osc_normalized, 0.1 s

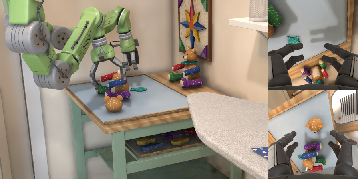R 389 15 129, 20 -2 -98, -93 31 -20, 94, tips 18 -55 147, 18 55 147, -18 55 147, -18 -55 147. L 601 302 100, 23 9 -97, 45 87 19, 53, tips 18 36 137, 18 -33 132, -18 -33 132, -18 33 132. Base. Camera -137 -1600 577, 35 90 -28, 93 -37 -4

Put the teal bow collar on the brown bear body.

[-0.004, -0.034, -0.045, 0.005, 0.016, -0.015, -0.49, 0.000, 0.000, 0.000, 0.000, 0.000, 0.000, 0.000, 0.000, 0.000, 0.000, 0.000, 0.000, 0.001, -0.054, -0.020, -0.019, 0.033, 0.000, 0.20, 0.000, -0.007, -0.006, 0.000, 0.007, 0.002, 0.000, 0.000, 0.000, 0.000, 0.000, 0.000, 0.000, 0.000, 0.000]
